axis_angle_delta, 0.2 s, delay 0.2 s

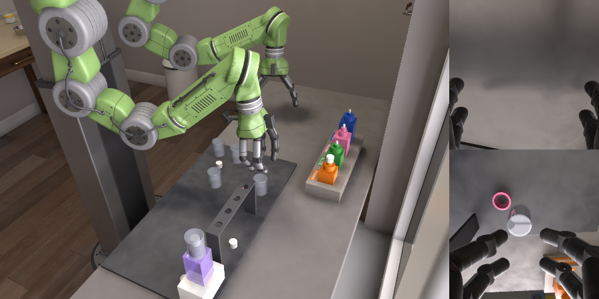R 490 -140 857, 19 -3 -98, 18 98 1, 34, tips 18 -25 146, 18 25 146, -18 25 147, -18 -25 147. L 427 233 818, 3 -17 -99, 99 17 0, 126, tips 18 74 147, 18 -74 147, -18 -74 147, -18 74 147. Base. Camera 687 -863 1453, -31 74 -59, 94 34 -6

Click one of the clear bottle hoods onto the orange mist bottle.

right position: -1.0 -0.4 -2.0; rotation: -0.32 0.95 -0.03 1.5; gripper: 3.4; thumb: 0.0 0.0 0.0; index: 0.0 0.0 0.0; middle: 0.0 0.0 0.0; ring: 0.0 0.0 0.0
left position: 0.1 0.0 -0.1
base: 0.0 0.0 0.0
